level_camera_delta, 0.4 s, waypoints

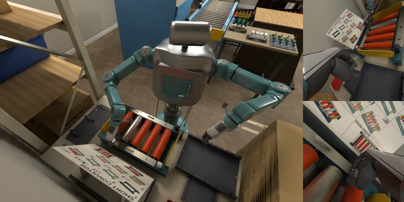R -224 869 404, -1 100 -1, -47 -1 -88, 7, tips 18 32 105, 19 63 107, 6 44 72. L 304 694 340, -1 100 0, 89 1 45, 20, tips 15 -29 125, 21 -64 125, 4 -64 125. Base. Camera 941, 1 76 65, 100 -1 0

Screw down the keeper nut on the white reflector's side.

R500500500500500500493t490505500i509494499m500500499 L500500500t500500500i500500500m500500500 B500500500
